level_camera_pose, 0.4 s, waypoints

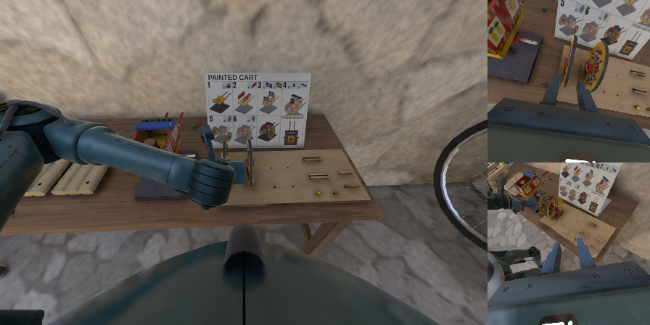R 392 171 216, -58 64 50, 65 -1 76, 30. L -55 373 317, -3 69 72, 100 0 5, 32. Base. Head 0 48. Camera 545, 0 74 67, 100 0 0
R598543304442564550565499576030 L486593329497569572600500505032 B500500500 E500500

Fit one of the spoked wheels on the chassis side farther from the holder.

L486604341497569572600500505032
